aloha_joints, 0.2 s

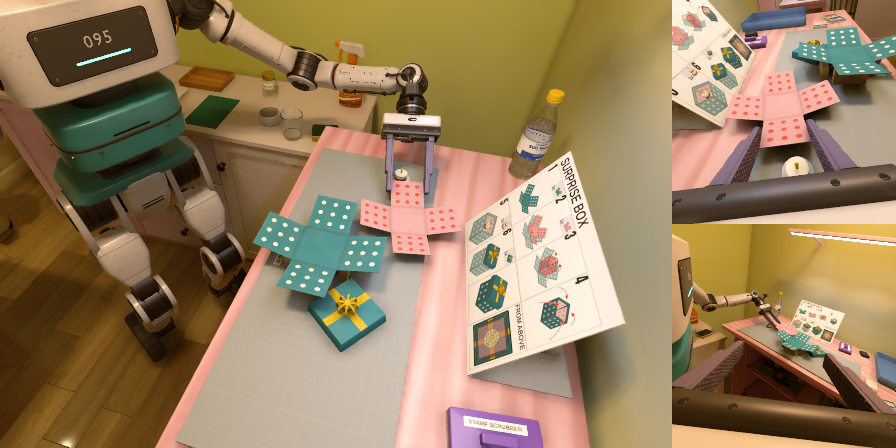R joints -15 35 66 139 -52 88 -33, 281 -252 278, 49 84 -22, 87 -49 8, 128. L joints 32 44 -3 67 -91 76 -64, 610 381 45, 55 -62 -56, -75 -66 0, 72. Torso joints 356. Base. Camera 968 -212 637, -48 49 -73, 70 71 2
[0.557, 0.770, -0.047, 1.166, -1.590, 1.326, -1.114, 0.56, -0.270, 0.619, 1.147, 2.427, -0.906, 1.543, -0.573, 1.00, 0.356, 0.000, 0.000, 0.000]

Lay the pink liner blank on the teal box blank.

[0.629, 0.793, -0.048, 1.209, -1.607, 1.384, -1.020, 0.54, -0.271, 0.615, 1.146, 2.427, -0.907, 1.545, -0.576, 1.00, 0.357, 0.000, 0.000, 0.000]
